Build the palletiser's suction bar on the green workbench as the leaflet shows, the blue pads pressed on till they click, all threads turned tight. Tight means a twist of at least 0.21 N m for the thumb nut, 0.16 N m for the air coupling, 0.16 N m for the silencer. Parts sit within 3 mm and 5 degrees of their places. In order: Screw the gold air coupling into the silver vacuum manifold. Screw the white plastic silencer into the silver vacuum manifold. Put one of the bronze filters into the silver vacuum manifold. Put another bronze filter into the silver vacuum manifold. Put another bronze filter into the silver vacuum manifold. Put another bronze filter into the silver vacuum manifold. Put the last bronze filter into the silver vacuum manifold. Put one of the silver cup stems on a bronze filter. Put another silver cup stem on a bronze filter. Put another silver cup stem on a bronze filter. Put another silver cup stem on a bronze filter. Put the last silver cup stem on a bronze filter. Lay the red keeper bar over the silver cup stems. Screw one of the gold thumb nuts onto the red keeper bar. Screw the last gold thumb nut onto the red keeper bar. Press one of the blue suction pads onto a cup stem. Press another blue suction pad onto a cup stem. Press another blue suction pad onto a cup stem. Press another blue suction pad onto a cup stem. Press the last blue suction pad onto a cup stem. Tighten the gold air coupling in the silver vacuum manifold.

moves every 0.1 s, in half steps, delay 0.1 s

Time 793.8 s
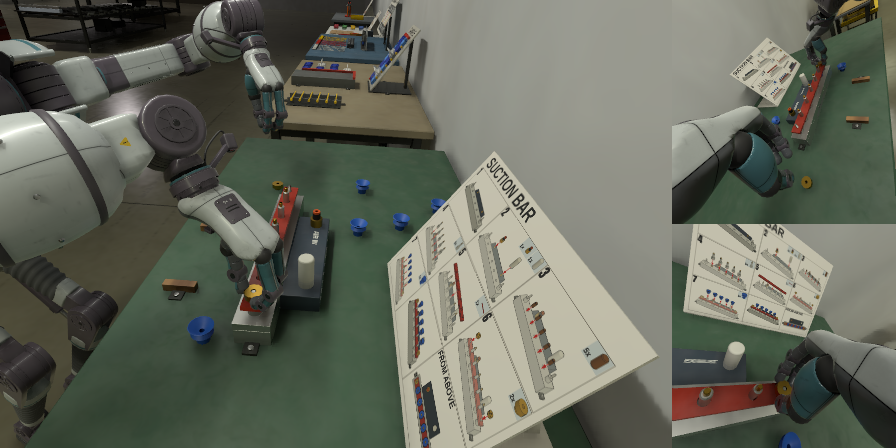C533 R472604360500600501582500442017t519537652i535574654m509576654e367562294 L457582486500600500433500574018t521461653i534423655m509423654e376563591

Rt502505499i499497499m500497499
R498496498t499500500i500501500m500501500
Rt499500500
R498496500t500500499i500501500m500501500
R500496500t500500499
R500496500t500497499i500502499m500503499
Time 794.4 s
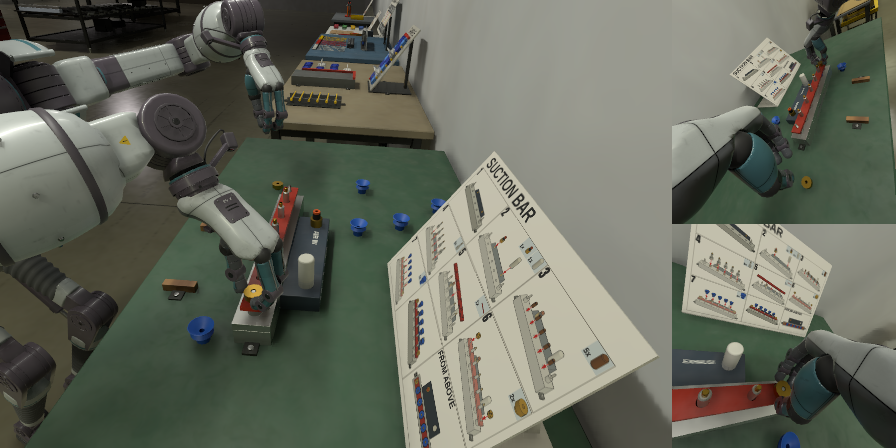C533 R472603359500600501581500442022t518535652i535578655m509578654e367562294 L457582486500600500433500574018t521461653i534423655m509423654e376563591

Rt501493500i499509499m500508500
Rt502491501i499512499m500509500
R500500502t502495501i499509500
Rt502499501i499503501
Ri499499501
